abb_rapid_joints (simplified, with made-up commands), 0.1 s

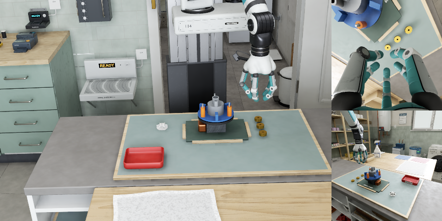R joints -15 41 94 0 44 -64, 619 152 169, 1 0 -100, 19 98 0, 36, tips 0 -26 146, 25 -8 147, 15 21 146, -15 21 146, -25 -8 146. Torso joints 834. Base. Camera 2062 -191 849, -90 1 -44, 4 100 -6
MoveAbsJ [-15.1,41.4,93.8,0.0,44.2,-64.2], v10, fine, tool0;
g_MoveTo 36.0;
Set_thumb [0.0,-26.0,146.4];
Set_index [25.0,-8.3,146.6];
Set_middle [15.2,21.0,146.5];
Set_ring [-15.4,21.0,146.4];
Set_little [-25.0,-7.9,146.2];
Set_torso [834.5];
Set_base [0.0,0.0,0.0];

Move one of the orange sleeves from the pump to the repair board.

MoveAbsJ [-13.9,39.0,96.1,0.4,44.8,-72.2], v150, fine, tool0;
g_MoveTo 36.3;
Set_thumb [0.0,-26.1,146.4];
Set_index [24.8,-8.3,146.6];
Set_middle [15.7,21.4,146.4];
Set_ring [-15.4,21.1,146.3];
Set_little [-25.4,-8.6,146.2];
Set_base [-0.1,0.1,0.0];
